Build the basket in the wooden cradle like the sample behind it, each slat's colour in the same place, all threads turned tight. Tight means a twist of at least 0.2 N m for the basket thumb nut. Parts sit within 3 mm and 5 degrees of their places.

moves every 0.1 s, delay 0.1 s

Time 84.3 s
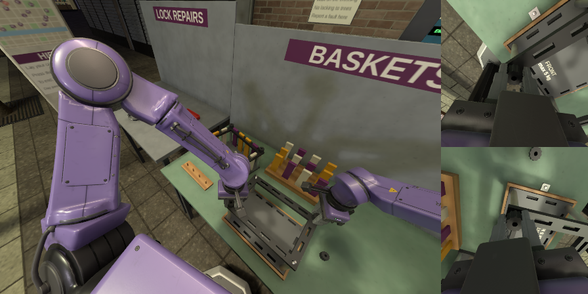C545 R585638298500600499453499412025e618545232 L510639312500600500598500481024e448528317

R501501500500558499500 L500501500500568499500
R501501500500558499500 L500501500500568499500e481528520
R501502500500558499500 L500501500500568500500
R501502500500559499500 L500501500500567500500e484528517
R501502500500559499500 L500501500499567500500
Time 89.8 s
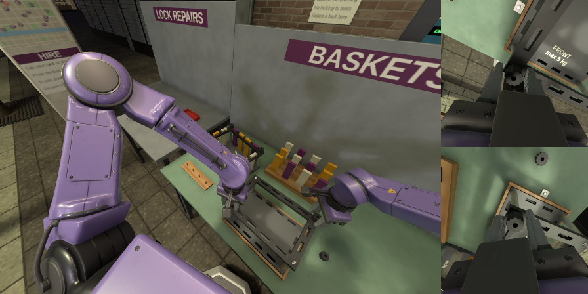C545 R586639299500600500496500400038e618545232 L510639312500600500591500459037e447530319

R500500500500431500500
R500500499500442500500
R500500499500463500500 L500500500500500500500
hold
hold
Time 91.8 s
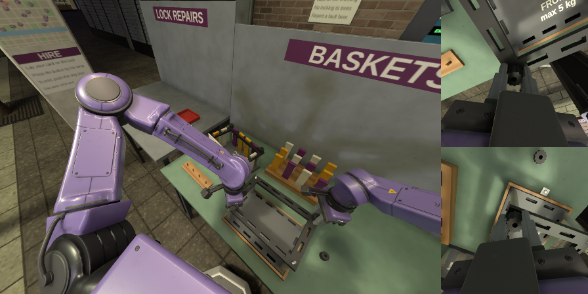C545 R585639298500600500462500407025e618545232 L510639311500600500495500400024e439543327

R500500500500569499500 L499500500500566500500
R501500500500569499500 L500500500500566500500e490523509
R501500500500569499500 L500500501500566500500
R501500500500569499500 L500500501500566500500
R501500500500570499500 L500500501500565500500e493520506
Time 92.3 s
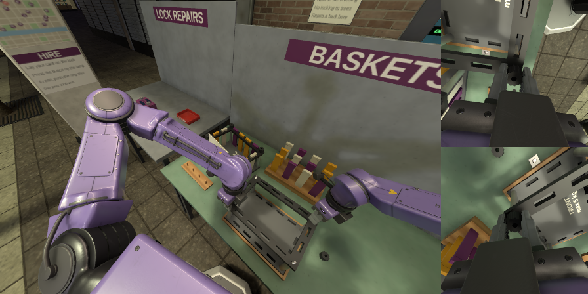C545 R586639298500600500402500480025e619545232 L511639311500600500416500445024e436551330

R501501500499570500500e498498502 L500500501500565500500
R501501500499569500500 L500500501500565500500
R501501500499569500500 L500500501500566500500
R501501500499569500500 L500500501500566500500e496518503
R501501500499569500500 L501500501500566500500
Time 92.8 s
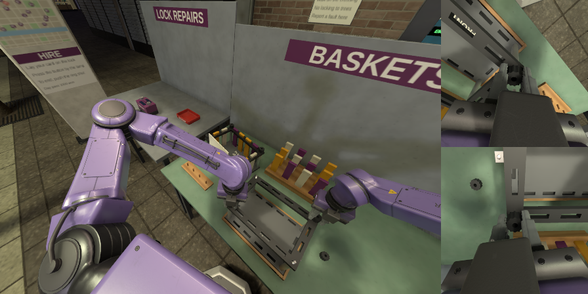C545 R586639298500600500430500571025e619545232 L510639311500600500406500535024e433559332

R501501500499569500500 L501500501500566500500
R501501500499569500500 L501500501500566500500e496517503
R501501500499569500500 L501500501500566500500
R501501500499569500500 L501501501500565500500e498517502
R501501500499570500500 L501501500500565500500
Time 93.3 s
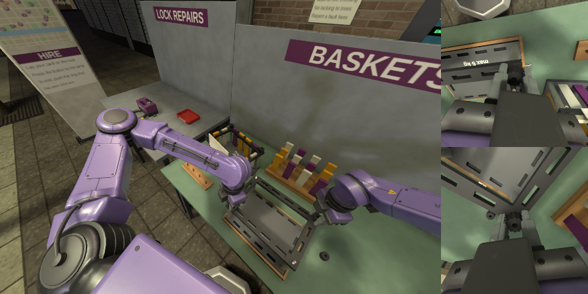C545 R586639298500600500520500598025e619545232 L510640312500600500473500596024e432566333

R501501500499570500500 L502501500500565500500e497518502
R501501500499569500500 L502501500500566500500
R501501500499557500500 L502501500500555500500
R501501500499536500500 L501501500500535500500
hold
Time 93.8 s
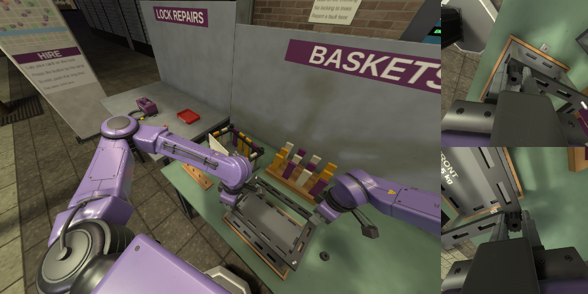C545 R586639299500600500586499551025e619545232 L510640312500600500549500587024e431571334

hold
hold
hold
R501501500500500501513 L501501500500500500513
hold
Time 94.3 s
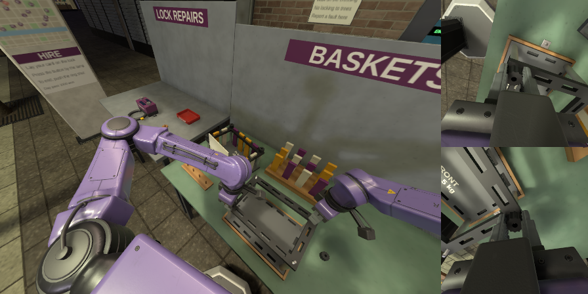C545 R586639299500600500590500544025e619545232 L510640312500600500556500583025e431571334

hold
R500500500499500500500
R499499499499497500500 L500499499500496500500
R499499499500478500500 L500499499500477500500
R500500500500457500500 L500499499500456500500e501493500
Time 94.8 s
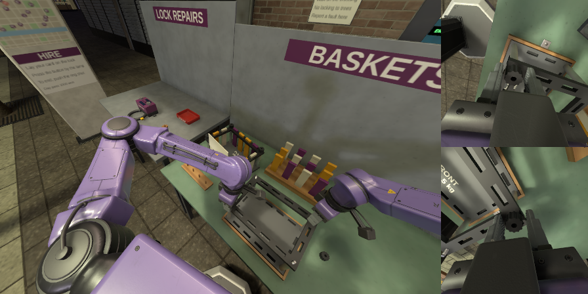C545 R586639298500600499589500545038e619546232 L510640312500600500554500584037e430571334

R500500500500441500500 L500499500500439500500
R500500500500434500500 L500500500500432500500
R500500500500431500500 L500500500500430500500e504483498
R500499500500431500500 L500500500500430500500
R500499500500431500500 L500499500500430500500e505484497
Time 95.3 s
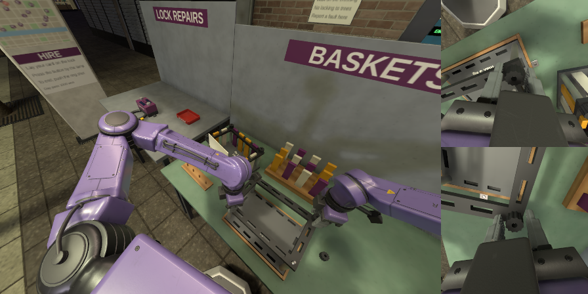C545 R586640298500600500525500597038e619545232 L510640312500600500471500596037e431567333

R500499500500431500500 L500499500500429500500
R500500500500431501500 L500499500500429500500e504484497
R500500500500431501500 L500499500500429500500
R500500500500431501500 L500500500500429500500e507483496
R500500500500431500500 L500500500500429501500
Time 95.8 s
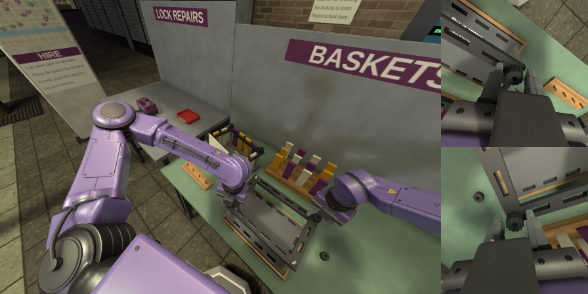C545 R586639298500600499426500568038e619545232 L510639312500600500401500516037e433558332

R500500500501430500500 L500500500500430501500e507482496
R500499500501430500500 L500499500500430500500
R500499500500431500500 L500499500500430500500e507481494
R500500499500431500500 L500500500500429500500
R500500499500431500500 L500500500500429500500e509479492
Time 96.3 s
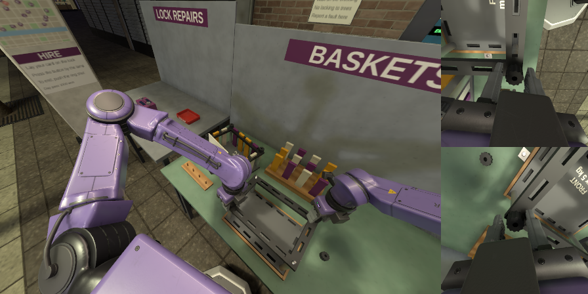C545 R586639298500600500403500475038e618545232 L510639312500600500433500425037e436549329

R500500500500431501500 L500500500500429500500
R500500500500431501500 L500500499500429500500e510478490
R500500500500431500500 L500500499500430500500
R500500500500431500500 L500500500500430500500e512477488
R500500500500431500500 L500499500500430500500
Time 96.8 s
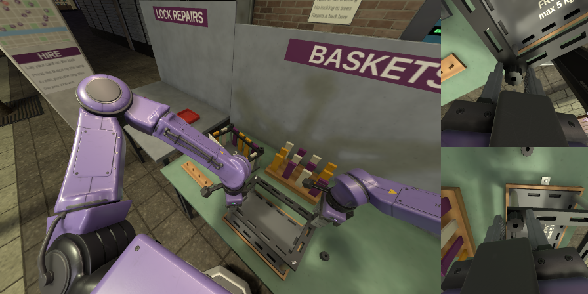C545 R586639298500600500458500409038e619545232 L511639311500600500518500402037e440542326

R500500500500431500500 L500499500500429500500e514475485
R500500500500431500500 L500499500500433500500
R500500500500431500500 L500500500500452500500
R500499500500434500500 L500500500500473500500
R500500500500452500500
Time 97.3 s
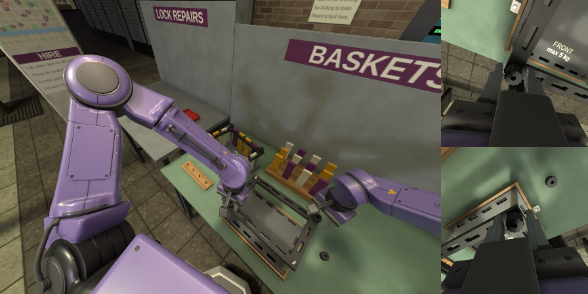C545 R586639298500600500560500420038e618545232 L510639312500600500589500454037e446531319

hold
hold
hold
hold
R500499500500500500462 L500500500500501500462
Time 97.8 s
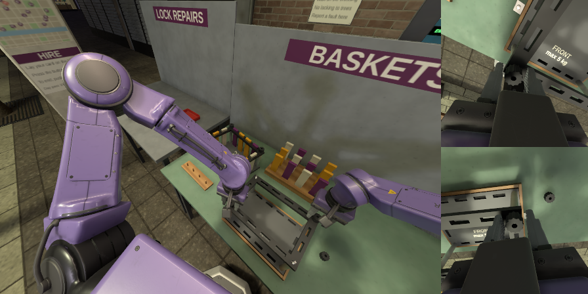C545 R586639298500600500577500436038e619545232 L510639311500600500590500456037e447530319

hold
hold
hold
R500500500500504500500 L500500500500503500500
R500500500500522500500e498497501 L500500500500521500500e492510508
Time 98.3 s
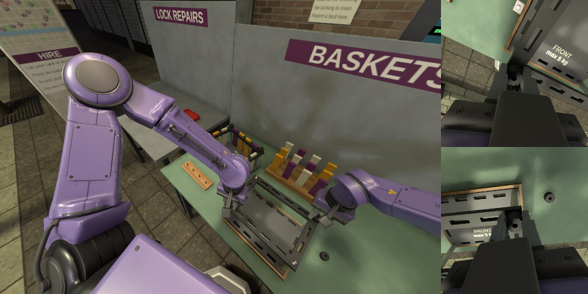C545 R586639298500600500576500435025e619545232 L510639311500600500589500455025e447531319

R500500500500543500500 L500500500499541500500
R499500500500559500500 L500500500499557500500
R499500500500566500500 L500500500500563500500e484525516
R499500500500568500500 L500500500500565500500
R500500500500569500500 L500500500500565500500
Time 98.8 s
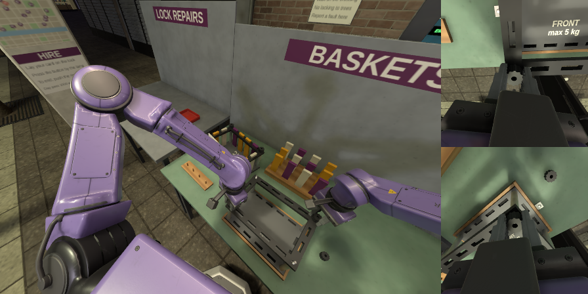C545 R586639298500600500511500401025e618545232 L510639311500600500537500407025e441539325

R500500500500569500500 L500500500500565500500e488524512
R500500500500570500500 L500500500500565500500
R500500500500570500500 L500500500499566500500
R500500500500570500500 L500500500500566500500e490522509
R500500500500569500500 L500500500500566500500
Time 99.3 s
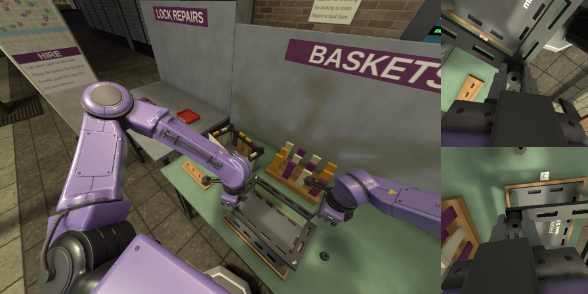C545 R586639298500600500423500436025e619545232 L510639311500600500447500415025e437548329

R500500501500569500500 L500500500500565500500
R500500501500569500500 L500500500500565500500e493520506
R500500501500569500500e498498502 L500500500500566500500
R500500500500569500500 L500500501500566500500
R500500500500569500500 L500501501500566500500
